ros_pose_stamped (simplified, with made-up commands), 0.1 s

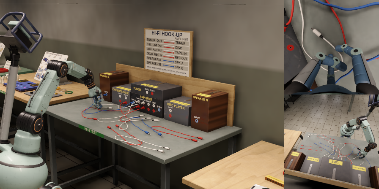R 596 139 18, 29 -31 -90, -60 67 -43, 32, tips 0 29 101, 13 13 144, -23 10 146. Base. Camera -935 -1950 745, 66 71 -24, 73 -68 0
pose: {position: {x: 0.5957, y: 0.1393, z: 0.0177}, orientation: {x: -0.350, y: 0.911, z: -0.204, w: 0.083}}
gripper: {position: 0.0316}
thumb: {thumb_x: 0.0000, thumb_y: 0.0285, thumb_z: 0.1007}
index: {index_x: 0.0132, index_y: 0.0125, index_z: 0.1443}
middle: {middle_x: -0.0227, middle_y: 0.0096, middle_z: 0.1455}
base: {forward: 0.0000, left: 0.0000, turn_left: 0.000}

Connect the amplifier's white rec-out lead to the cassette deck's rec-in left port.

pose: {position: {x: 0.5958, y: 0.1390, z: 0.0349}, orientation: {x: -0.349, y: 0.908, z: -0.217, w: 0.085}}
gripper: {position: 0.0348}
thumb: {thumb_x: 0.0000, thumb_y: 0.0285, thumb_z: 0.1027}
index: {index_x: 0.0182, index_y: 0.0085, index_z: 0.1473}
middle: {middle_x: -0.0147, middle_y: 0.0096, middle_z: 0.1475}
base: {forward: -0.0001, left: 0.0000, turn_left: 0.000}
